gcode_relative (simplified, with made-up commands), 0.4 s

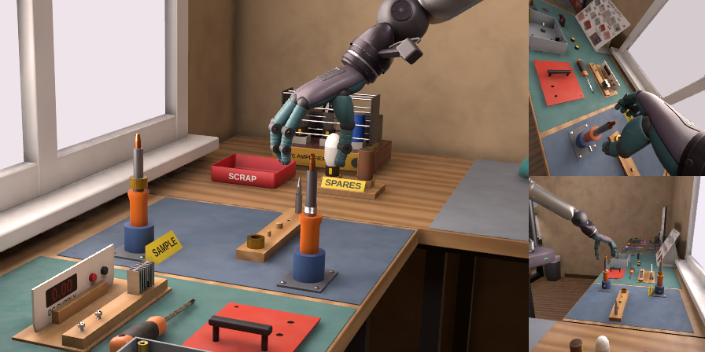R 505 211 189, 5 8 -100, 50 86 9, 69, tips 15 7 124, 21 90 126, 4 90 125, -13 89 122, -28 88 109. Camera -308 1147 471, 68 -69 -25, -71 -70 2

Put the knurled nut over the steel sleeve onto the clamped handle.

G91 G1 X63.1 Y-6.9 Z-30.9 A-2.4 B1.6 C0.1 S50.9
M100 (thumb) 0.1 1.4 -0.1
M100 (index) 0.0 -6.1 -0.2
M100 (middle) 0.0 -5.1 -0.1
M100 (ring) 0.0 -4.2 -0.1
M100 (little) 0.2 -2.1 0.5
